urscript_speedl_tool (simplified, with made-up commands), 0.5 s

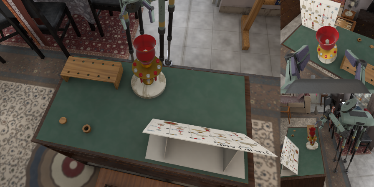R -55 566 634, 19 70 -69, -97 0 -26, 104. Base. Camera 920, -8 88 48, 100 9 0

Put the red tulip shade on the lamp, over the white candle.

speedl(in_tool([-0.001, 0.001, -0.009, 0.00, 0.00, 0.00]), a=5)
rq_move(33)
set_base([0.000, 0.000, 0.000])
